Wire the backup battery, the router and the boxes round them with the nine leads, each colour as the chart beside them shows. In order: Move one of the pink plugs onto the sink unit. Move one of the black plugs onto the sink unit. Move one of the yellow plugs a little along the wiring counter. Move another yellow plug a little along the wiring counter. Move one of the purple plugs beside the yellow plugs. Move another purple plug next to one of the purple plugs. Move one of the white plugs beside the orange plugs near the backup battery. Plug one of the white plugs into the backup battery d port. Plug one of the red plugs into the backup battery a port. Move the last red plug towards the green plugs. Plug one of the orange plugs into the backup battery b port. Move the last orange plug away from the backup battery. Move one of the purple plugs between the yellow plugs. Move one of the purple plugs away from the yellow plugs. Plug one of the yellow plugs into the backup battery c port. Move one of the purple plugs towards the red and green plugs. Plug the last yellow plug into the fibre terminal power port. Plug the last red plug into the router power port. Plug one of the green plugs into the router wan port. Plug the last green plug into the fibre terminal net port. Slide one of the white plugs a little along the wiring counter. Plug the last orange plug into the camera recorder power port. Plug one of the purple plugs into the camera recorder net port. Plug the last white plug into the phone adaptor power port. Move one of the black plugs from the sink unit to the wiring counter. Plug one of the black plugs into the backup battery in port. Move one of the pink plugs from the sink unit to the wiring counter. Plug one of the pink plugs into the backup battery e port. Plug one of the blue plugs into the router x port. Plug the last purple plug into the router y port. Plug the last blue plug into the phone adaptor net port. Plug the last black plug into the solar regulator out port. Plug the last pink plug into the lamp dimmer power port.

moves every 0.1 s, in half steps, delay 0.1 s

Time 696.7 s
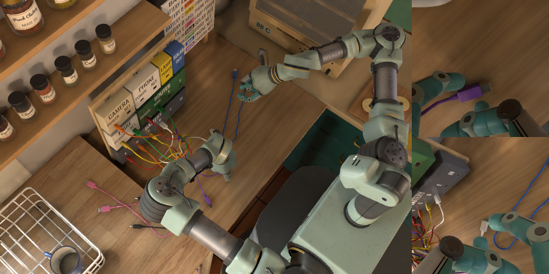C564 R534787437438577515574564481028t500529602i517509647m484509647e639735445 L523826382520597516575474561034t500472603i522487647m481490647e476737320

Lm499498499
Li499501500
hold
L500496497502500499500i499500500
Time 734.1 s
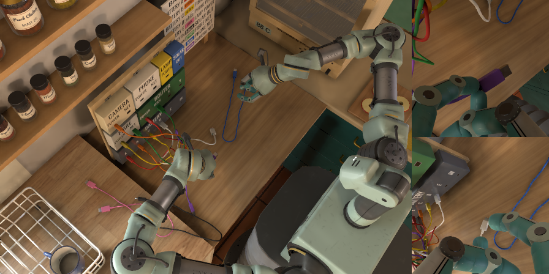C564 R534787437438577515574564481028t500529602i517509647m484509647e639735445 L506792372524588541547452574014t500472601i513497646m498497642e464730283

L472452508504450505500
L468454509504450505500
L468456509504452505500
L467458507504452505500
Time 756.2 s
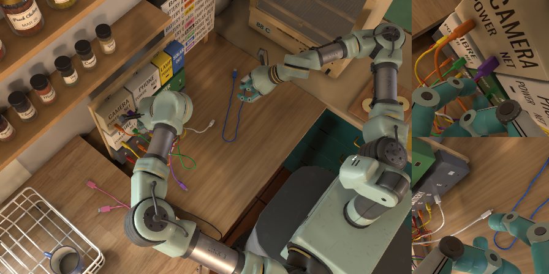C564 R534787437438577515574564481028t500529602i517509647m484509647e639735445 L460756393458582539440443557021t500472602i512493647m488494647e475708299

L586484485497548497500
L588492489497550497500
L588500496495550497500
L589510504495550497500
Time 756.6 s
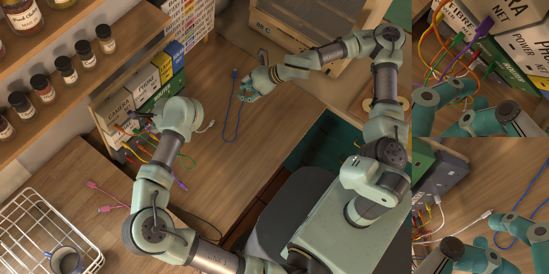C564 R534787437438577515574564481028t500529602i517509647m484509647e639735445 L474754391471583547457445571021t500472600i512493647m488494647e474707295

L588520512493550495500t500500501
L586528519492552496500
L583536524493552498500t500500502
L581542528493550498500
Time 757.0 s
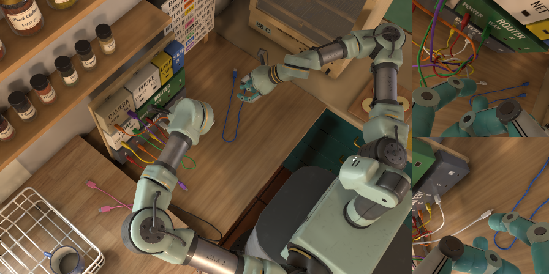C564 R534787437438577515574564481028t500529602i517509647m484509647e639735445 L489757394486586550477448583021t500472601i512493647m488494647e474710299

L575546531493548498500
L571542532493544498500t500500498
L556534526496536498500
L541524518497526500500
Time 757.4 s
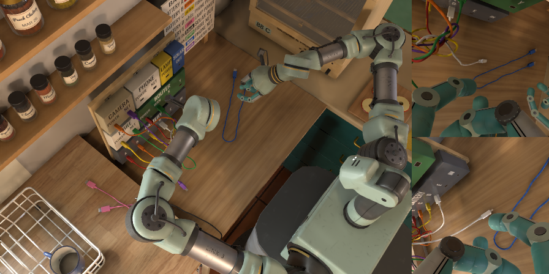C564 R534787437438577515574564481028t500529602i517509647m484509647e639735445 L501764399499588548499452588021t500472601i512493647m488494647e475715307

L522514508
hold
Lt500500501
hold
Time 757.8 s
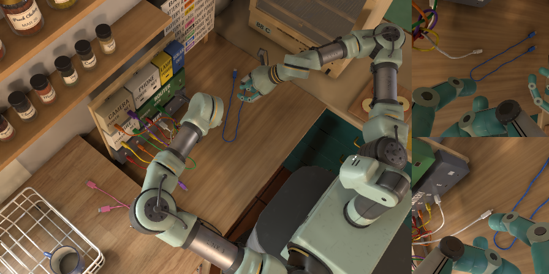C564 R534787437438577515574564481028t500529602i517509647m484509647e639735445 L505767401503588547507453588021t500472600i512493647m488494647e475716309

Lt500500502
hold
R503496503500498500500 L503500497498502501500
R505494512500496500500 L507506502498504504500t500500498
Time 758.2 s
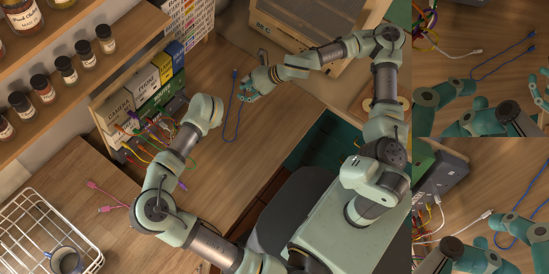C564 R534787437438577515574564481028t500529602i517509647m484509647e639735445 L505767401503588547507453588021t500472602i512493647m488494647e475716309

R510492531500492500500 L514516507496508511500
R516490550500486500500 L523526515495514519500
R521488566500482500500 L534538521493518529500
R525486576501478502500 L539548528493522535500
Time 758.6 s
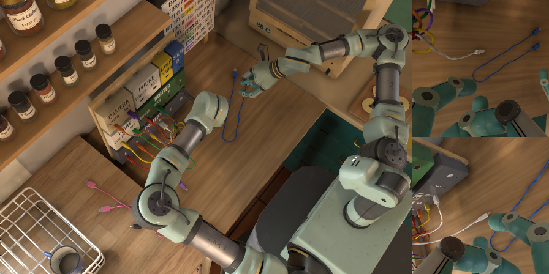C564 R536786444437577511576564486028t500529602i517509647m484509647e644736444 L508771403498590544516456588021t500472600i512493647m488494647e478715314

R522484570501480502500 L542554528491526539500t500500501
R518486556501484502500 L539556528491528539500
R510488534 L537558526491528539500t500500502
R504492515500494500500 L533560524492530538500t500500502
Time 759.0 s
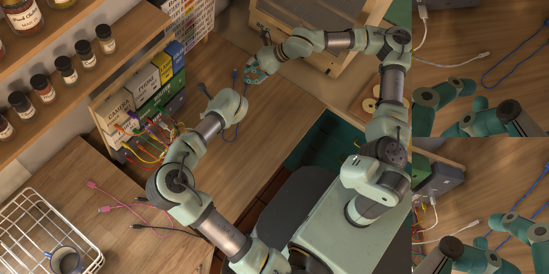C564 R539785454436576505576565493028t500529602i517509647m484509647e647737444 L514781409485590541537467587021t500472601i512493647m488494647e486714325

L532560523495530538500
L529562522495532538500t500500498
R500498497 L526564522498532538500
L522568520498532538500
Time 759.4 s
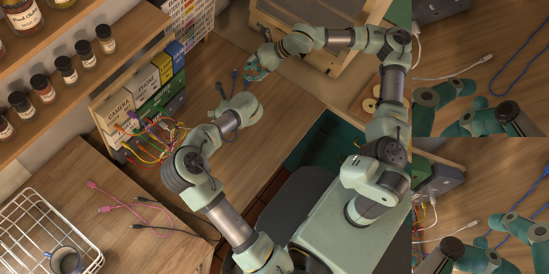C564 R539784455436576504576564494028t500529602i517509647m484509647e647737444 L518791413474587541557480579021t500472600i512493647m488494647e494715335

L517570517501532538500
L513574515501532538500
L506576513502532537500t500500501
L502578512504534539500
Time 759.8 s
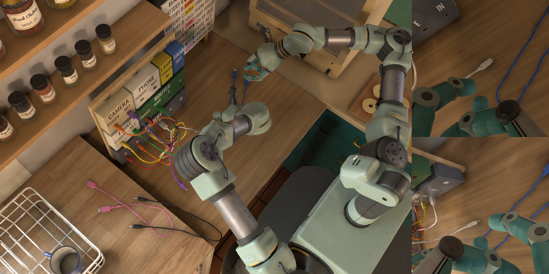C564 R539784455436576504576564494028t500529602i517509647m484509647e647737444 L520803416464581547573494568021t500472600i512493647m488494647e501719343

L496578511505534537500t500500502
L495578509506532535500t500500502
R500496497 L494572508506530532500
L494562505505526527500t500500498e508560519
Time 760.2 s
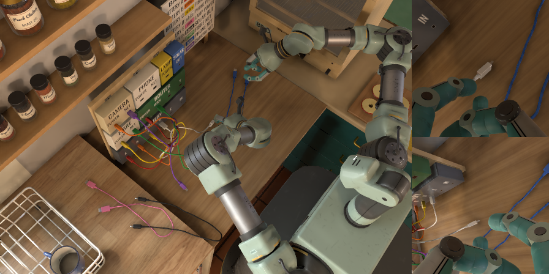C564 R539784455436577504576564494028t500529602i517509647m484509647e647737444 L519815419458572556584508553021t500472602i512493647m488494647e506727348

L494548502505522522500e499556511
L496534501504516515500
L497520500
L499508498501504504500
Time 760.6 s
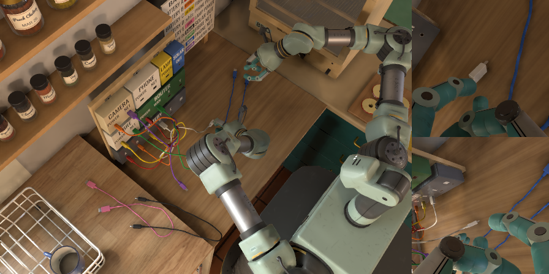C564 R539784455436576504576564494028t500529602i517509647m484509647e647737444 L518822420457566562588516544021t500472600i512493647m488494647e506734350

Lt500500501
hold
Lt500500502
Lt500500502
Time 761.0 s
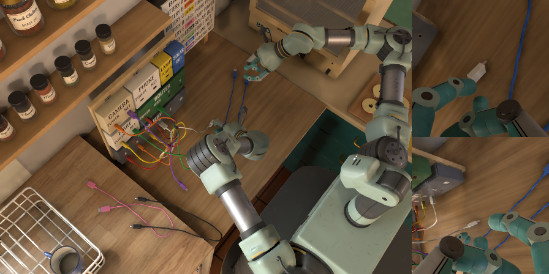C564 R539784455436576504576564494028t500529602i517509647m484509647e647737444 L518823420457566562588516544021t500472601i512493647m488494647e506734350

Li501499500m498499500
Lt500500498
hold
L500496497
hold
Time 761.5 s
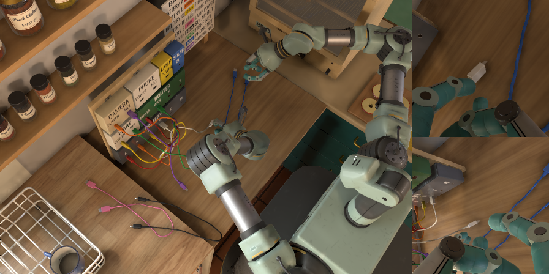C564 R539784455436576504576564494028t500529602i517509647m484509647e647737444 L518823420457566562588516544023t500472600i513493647m486493647e506734350

hold
Lt500500501
hold
Lt500500502
Lt500500502
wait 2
L494500500503500500500
L488504502503502500500e496506498
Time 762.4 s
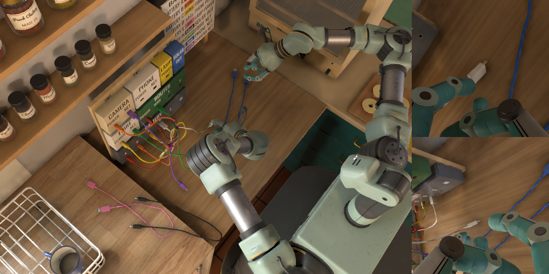C564 R539784455436576504576564494028t500529602i517509647m484509647e647737444 L518823420457566562588516544023t500472602i513493647m486493647e506734350

L478508505504502502500e505502503
L474510509504504502500e518490509
L474510509e515496508
L479508510503502500500e511502507
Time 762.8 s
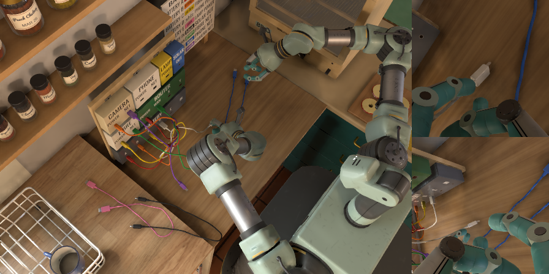C564 R539784455436577504576564494028t500529602i517509647m484509647e647737444 L515824421457564564589516543023t500472602i513493647m486493647e508733351

L485506507
L488506505
hold
hold
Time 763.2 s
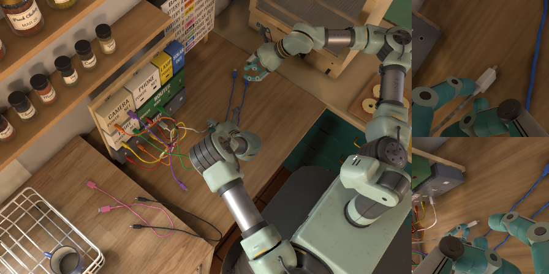C564 R539784455436576504576564494028t500529602i517509647m484509647e647737444 L512826423458564564589516543023t500472602i513493647m486493647e508734351

hold
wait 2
Li488507494m513507494
hold
Li488507494m512507494
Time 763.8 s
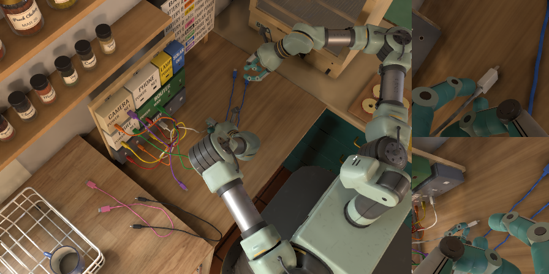C564 R539784455436576504576564494028t500529602i517509647m484509647e647737444 L512826423458564564589516543016t500472602i508495645m491495645e508734351

Li489505494m511505494
Li486504492m513505492
Lt500500499i484503491
Lt500501497i483501490
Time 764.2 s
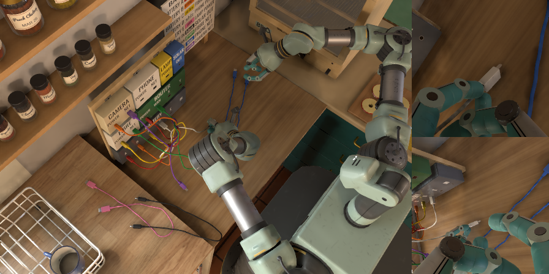C564 R539784455436576504576564494028t500529602i517509647m484509647e647737444 L512826423458564564589516543012t500472603i507500643m493500644e508734351

Li482499490m513502493
Li481498490
hold
hold
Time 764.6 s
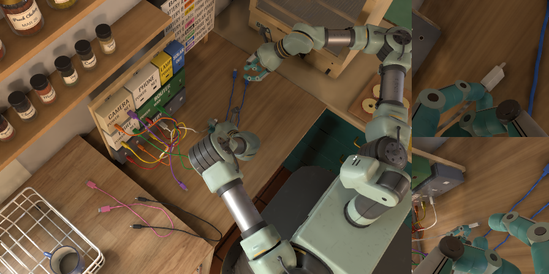C564 R539784455436576504576564494028t500529602i517509647m484509647e647737444 L512826423458564564589516543011t500473599i504497643m492501644e508734351

hold
hold
hold
Lt500499502i508495502m496497499
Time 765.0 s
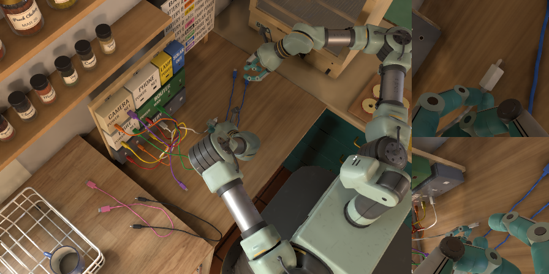C564 R539784455436576504576564494028t500529602i517509647m484509647e647737444 L512826423458564564589516543012t500473600i501494642m491502644e508734351

Lt500499500m493496500
Lt500500499i508496501
Li511495503m492495501
Li506500503m498495502
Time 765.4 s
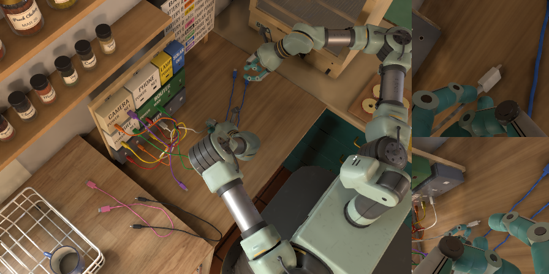C564 R539784455436576504576564494028t500529602i517509647m484509647e647737444 L512826423458564564589516543021t500472599i508490644m485498644e508734351

Lt500500501i504501503m501496502
Li501503501m503497502
hold
Lt500499502i500502500
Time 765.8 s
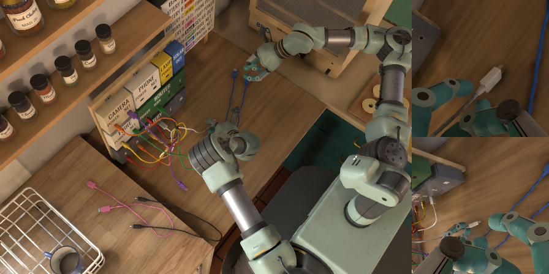C564 R539784455436576504576564494028t500529602i517509647m484509647e647737444 L512826423458564564589516543024t500472600i513491646m485493646e508734351

Lm501499500
Lt500500502
Lt500500501
hold
